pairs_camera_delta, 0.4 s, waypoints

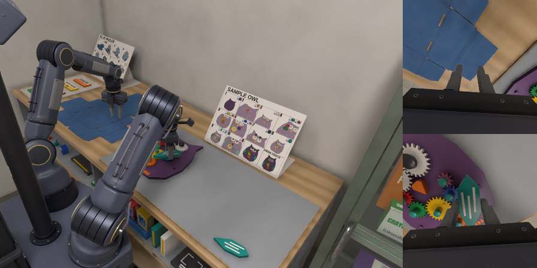R -135 80 1150, -6 84 54, 32 53 -78, 42. L -421 -97 1354, -7 83 55, 98 17 -13, 29. Base. Camera 799, 7 -83 -55

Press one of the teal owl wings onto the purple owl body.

R: position x=-119 y=-60 z=+81 rotation rx=+1.7 ry=-17.8 rz=-11.7 grip=-10 | L: position x=+0 y=+0 z=+0 | base forward=+0 left=+0 turn_left=+0.0
